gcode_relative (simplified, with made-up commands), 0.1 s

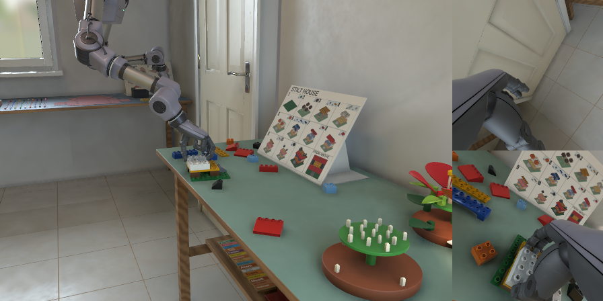R 365 -577 53, 0 2 -100, 100 10 0, 57, tips 15 10 124, 24 82 125, 5 82 124, -12 42 56, -28 39 51. L 218 357 151, -47 26 -85, -88 -2 48, 96, tips 15 12 123, 26 -105 124, 5 -106 125, -16 -106 122, -39 -101 104. Base. Camera 298 -1880 428, 12 96 -26, 99 -13 0

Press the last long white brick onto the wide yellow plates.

T1 G91 G1 X0.1 Y0.0 Z-1.3 A0.0 B0.0 C0.0 S42.6
T1 M100 (thumb) -1.2 -0.1 -0.1
